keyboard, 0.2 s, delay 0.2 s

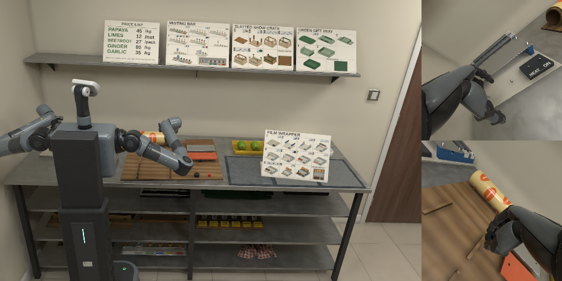R -221 989 1964, 0 100 -1, -32 1 95, 19, tips 17 29 123, 25 63 125, 6 65 125, -14 42 56. L -910 936 1918, 0 100 -1, 8 -1 -100, 53, tips 17 1 124, 28 -93 125, 6 -44 75, -13 -40 67. Base. Camera 1131, 2 43 90, 100 -6 0

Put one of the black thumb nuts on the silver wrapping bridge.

R> a54 w19 q7 x15 L> x1
